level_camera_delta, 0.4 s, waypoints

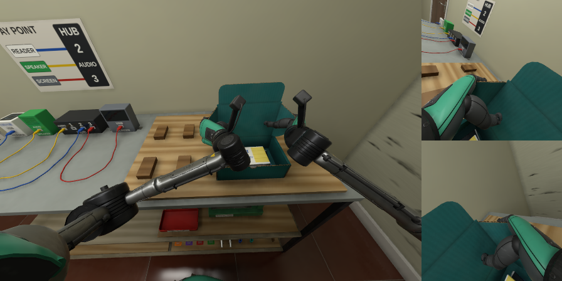R 216 285 423, -38 43 82, 91 1 41, 48, tips 15 15 124, 21 78 125, 4 78 125, -12 79 122, -27 81 109. L 22 286 419, 37 41 83, 91 0 -41, 48, tips 15 -15 124, 22 -79 125, 4 -78 125, -13 -79 121, -28 -81 109. Base. Head 13 32. Camera 1271, -2 66 75, 100 4 0

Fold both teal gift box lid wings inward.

R559501483500496500501t500500500i500500501m500500500r500500500l500500500 L441501482500504500499t500500500i500500500m500501500r500500500l500501499 B500500500
